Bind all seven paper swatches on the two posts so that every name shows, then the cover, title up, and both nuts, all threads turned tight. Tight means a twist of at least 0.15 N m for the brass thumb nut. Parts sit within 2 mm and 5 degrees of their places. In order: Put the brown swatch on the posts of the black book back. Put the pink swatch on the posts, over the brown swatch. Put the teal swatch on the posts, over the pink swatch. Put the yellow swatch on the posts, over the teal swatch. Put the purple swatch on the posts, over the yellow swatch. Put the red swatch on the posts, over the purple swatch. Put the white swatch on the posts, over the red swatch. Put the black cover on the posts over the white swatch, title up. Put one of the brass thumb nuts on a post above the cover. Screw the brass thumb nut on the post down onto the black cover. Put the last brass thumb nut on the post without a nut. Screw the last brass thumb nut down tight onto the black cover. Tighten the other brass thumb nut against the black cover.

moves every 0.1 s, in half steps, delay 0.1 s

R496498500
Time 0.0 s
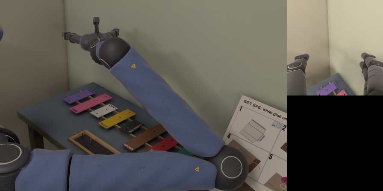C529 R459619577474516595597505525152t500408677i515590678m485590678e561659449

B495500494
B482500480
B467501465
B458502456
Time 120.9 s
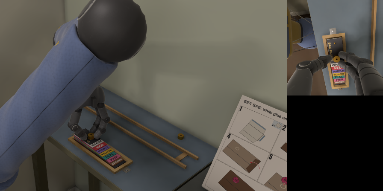C529 R464681513500600500581500558018t500479677i515519678m485520678e489554412

R496502501
R496506501
R497508501
R497494501m500499499
hold
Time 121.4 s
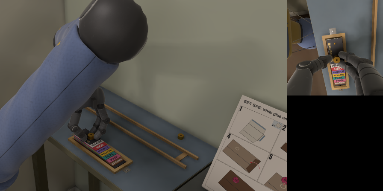C529 R464682513500600500581500558018t500479677i515519678m485519678e490554412

hold
hold
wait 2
Rt500506499i500496500m500501500
R499496502
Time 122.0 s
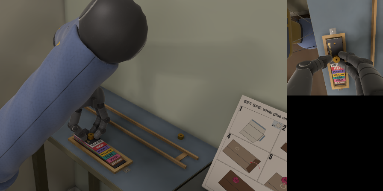C529 R464681513500600500581500558018t500479677i515519678m485520678e490554412

R499494502t500506499i500496500
R497496501500506500500t500500501i500496500
R497498501500540500500t500501500i500499500m500499500
R499498504501578498500t500504498i500498499m500497499e510508501
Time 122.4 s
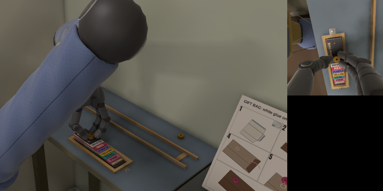C529 R464681513500600500584500554013t500483677i515515678m485521678e490554412

R499498504501596498500t500505497m500496499
R499498504500598500500t500506498i500498499m500495499e513510500
R499498502502600501500i500497499
R499496502502598501500e511512498
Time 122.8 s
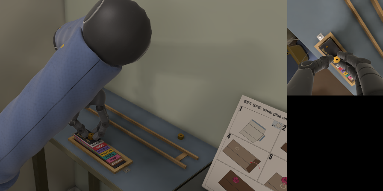C529 R464681514500600500599500488010t500485676i515515678m485520678e492556412

R499498502500598500500
R501498503501598498500e512510502
R501498503501600498500
R500496500500598500500e512512496
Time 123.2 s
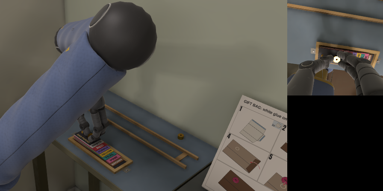C529 R465681514500600500566500425010t500484677i515514678m485520678e495558413

R500498500502598501500
R500498500501600498500e514512496
R501498498501600498500e511508498
R500498500500598500500
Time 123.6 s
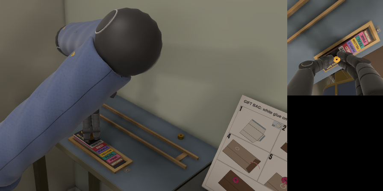C529 R465681514500600500499500400010t500485677i515514678m485520678e497560413

R501498498500598500500e512512496
R501498498500598500500
R497496497501598498500e508510494
R496498499501598498500
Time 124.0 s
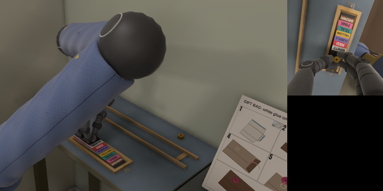C529 R466681514500600500433500426010t500485677i515514678m485520678e499562412

R496498499500598500500e510510495
R499498497502600501500
R497498497502598501500e510510495
R494498498500598500500
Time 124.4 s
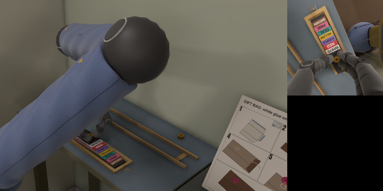C529 R466681513500600500401500489010t500485677i515514678m485520678e501564411

R494496500500600500500
R494498500501598498500e510512497
R494498498501600498500
R494498500500598500500e507508498
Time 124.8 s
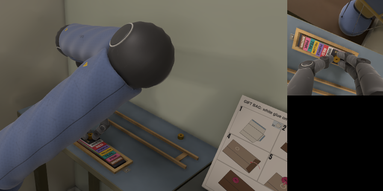C529 R465681512500600500418500557010t500484677i515514677m485519678e502566412

R495498502502596501500
R495498502502596501500e507508498
R493498502500596500500
R493498502500596500500
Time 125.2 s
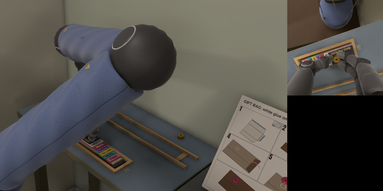C529 R465681512500600500476500597010t500484677i515514677m485520678e504567413

R495498502502598501500e509512499
R495498502503600499500
R495498502501570498500
R497498503500532500500i500499500
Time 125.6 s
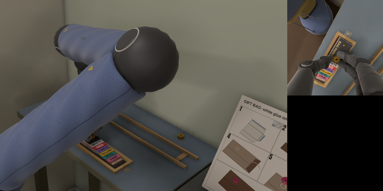C529 R464681513500600500544500590010t500484677i515514677m485520678e505569414

Rt500504498
Ri500500501m500497499
Rt500503499i500499500
Rt500501500i500499500m500499500
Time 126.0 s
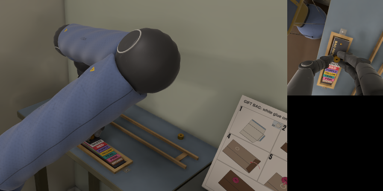C529 R464681513500600500550500587010t500485676i515515678m485520678e505569414

Rt500499500i500500499m500500499
Rt500498500i500502500m500502500
Rt500497500i500503500m500503500
Ri500503500
